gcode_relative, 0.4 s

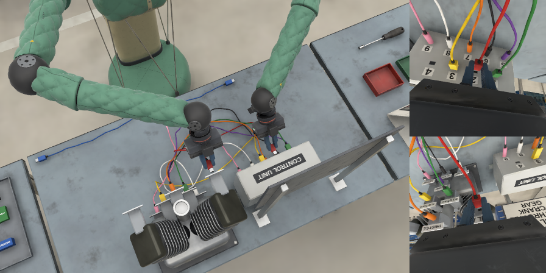R 967 -29 1156, 46 0 -89, 0 100 0, 17. L 960 239 998, 58 1 -82, -1 100 0, 17. Base. Camera 1294 -197 2401, -31 15 -94, 41 91 1

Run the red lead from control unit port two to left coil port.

T1 G91 G1 X13.1 Y0.2 Z-0.9 A0.6 B-0.3 C0.5 S0.0
T2 G91 G1 X11.9 Y0.4 Z1.0 A-0.4 B-0.6 C0.0 S0.0
